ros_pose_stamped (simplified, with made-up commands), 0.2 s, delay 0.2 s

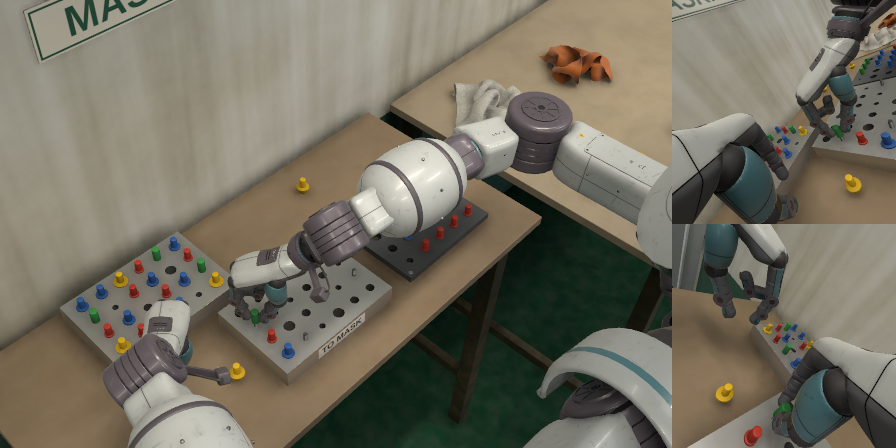R 673 407 899, 6 7 -100, 75 66 9, 1, tips 21 43 153, 24 74 155, 9 55 83. L 649 567 944, 20 -12 -97, -84 49 -23, 11, tips 21 -36 153, 23 -80 155, 9 -54 93. Base. Camera -91 840 2031, 54 -43 -72, -61 -79 1
right_pose: {position: {x: 0.6732, y: 0.4070, z: 0.8994}, orientation: {x: 0.413, y: 0.910, z: 0.045, w: 0.015}}
right_gripper: {position: 0.0007}
right_thumb: {thumb_x: 0.0211, thumb_y: 0.0431, thumb_z: 0.1533}
right_index: {index_x: 0.0238, index_y: 0.0737, index_z: 0.1553}
right_middle: {middle_x: 0.0088, middle_y: 0.0548, middle_z: 0.0832}
left_pose: {position: {x: 0.6488, y: 0.5666, z: 0.9444}, orientation: {x: -0.495, y: 0.861, z: -0.101, w: 0.060}}
left_gripper: {position: 0.0105}
left_thumb: {thumb_x: 0.0212, thumb_y: -0.0361, thumb_z: 0.1530}
left_index: {index_x: 0.0235, index_y: -0.0796, index_z: 0.1545}
left_middle: {middle_x: 0.0086, middle_y: -0.0544, middle_z: 0.0925}
base: {forward: 0.0000, left: 0.0000, turn_left: 0.000}

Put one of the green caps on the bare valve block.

right_pose: {position: {x: 0.6730, y: 0.4074, z: 0.8957}, orientation: {x: 0.413, y: 0.910, z: 0.045, w: 0.015}}
right_gripper: {position: 0.0000}
right_thumb: {thumb_x: 0.0214, thumb_y: 0.0482, thumb_z: 0.1523}
right_index: {index_x: 0.0240, index_y: 0.0692, index_z: 0.1542}
right_middle: {middle_x: 0.0088, middle_y: 0.0548, middle_z: 0.0830}
left_pose: {position: {x: 0.6488, y: 0.5666, z: 0.9443}, orientation: {x: -0.495, y: 0.861, z: -0.101, w: 0.059}}
left_gripper: {position: 0.0106}
left_thumb: {thumb_x: 0.0214, thumb_y: -0.0359, thumb_z: 0.1529}
left_index: {index_x: 0.0233, index_y: -0.0800, index_z: 0.1544}
left_middle: {middle_x: 0.0081, middle_y: -0.0539, middle_z: 0.0926}
base: {forward: -0.0001, left: 0.0000, turn_left: 0.000}
